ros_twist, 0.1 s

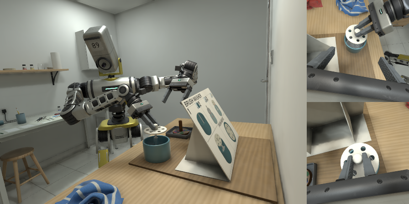R 486 196 155, 45 53 -72, 77 -64 0, 23. L 411 305 240, 35 -58 -73, -86 -51 -1, 110. Base. Camera 1194 105 375, -98 13 -16, 15 99 -9

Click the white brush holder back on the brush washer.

right_twist: {linear: {x: -0.001, y: -0.006, z: -0.051}, angular: {x: 0.00, y: 0.00, z: 0.00}}
right_gripper: {position: 0.000}
left_twist: {linear: {x: 0.000, y: 0.000, z: 0.000}, angular: {x: 0.00, y: 0.00, z: 0.00}}
left_gripper: {position: 0.110}
cmd_vel: {linear: {x: 0.000, y: 0.000}, angular: {z: 0.00}}
